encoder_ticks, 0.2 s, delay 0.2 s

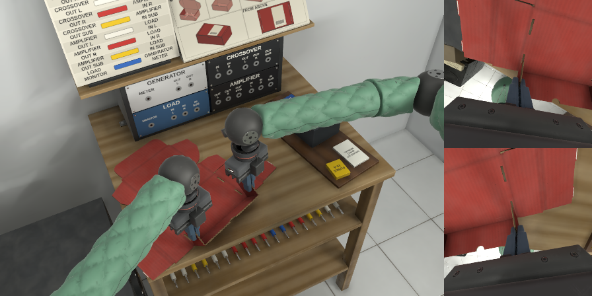R joints 75 43 -78 110 83 -97 64, 715 -151 60, -6 -1 -100, 3 -100 0, 2. L joints 83 34 -88 107 87 -91 75, 711 49 60, -7 0 -100, 3 -100 0, 2. Torso joints 566. Base. Camera 211 363 968, 52 -45 -73, -69 -72 -6
2903,2539,1160,3301,2990,947,2772,2,2995,2437,1043,3269,3041,1016,2901,2,566,0,0,2048

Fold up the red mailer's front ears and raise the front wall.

2986,2433,1010,3019,3361,808,2658,0,2985,2348,1009,2993,3395,849,2754,0,566,0,0,2048
